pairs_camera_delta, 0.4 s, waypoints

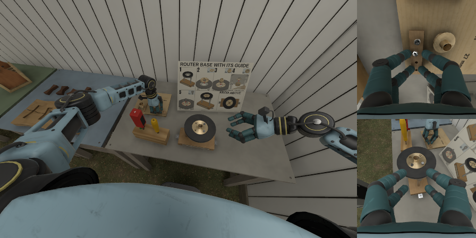R 216 32 480, -77 7 64, 35 -79 51, 35, tips 18 -26 130, 19 26 131, -19 25 131, -19 -25 131. L -131 -57 775, 12 56 82, 16 -83 54, 18, tips 19 17 131, 19 -17 131, -19 -11 132, -19 11 131. Base. Head 10 57. Camera 650, 0 -54 -84

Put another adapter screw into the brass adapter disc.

R: position x=+0 y=+0 z=+0 grip=-1 thumb thumb_x=+0 thumb_y=+0 thumb_z=+0 index index_x=+0 index_y=+0 index_z=+0 middle middle_x=+0 middle_y=-1 middle_z=+0 ring ring_x=+0 ring_y=+0 ring_z=+0 | L: position x=+0 y=+0 z=+0 grip=-8 thumb thumb_x=+0 thumb_y=-3 thumb_z=-1 index index_x=+0 index_y=+5 index_z=-2 middle middle_x=+0 middle_y=+7 middle_z=-2 ring ring_x=+0 ring_y=-5 ring_z=-2 | head pan=-0.1 tilt=-0.1
